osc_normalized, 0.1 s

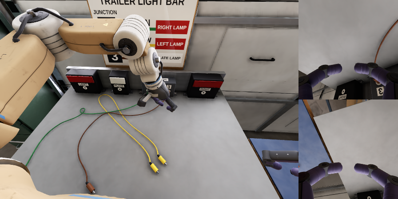R 283 -222 180, 17 0 -99, 0 100 0, 20, tips 0 -18 130, 0 18 130. L 439 82 99, 23 -29 -93, 44 88 -17, 20, tips 0 19 130, 0 -18 131. Base. Head 21 45. Camera 107 28 479, 66 25 -71, 36 -93 0

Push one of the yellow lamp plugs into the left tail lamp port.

[0.000, 0.000, 0.000, 0.000, 0.000, 0.000, 0.69, 0.000, 0.000, 0.000, 0.000, 0.000, 0.000, -0.124, -0.015, -0.016, 0.014, -0.028, -0.236, 0.67, 0.000, 0.000, 0.000, 0.000, 0.000, 0.000, 0.000, 0.000, 0.000, 0.000, 0.000]
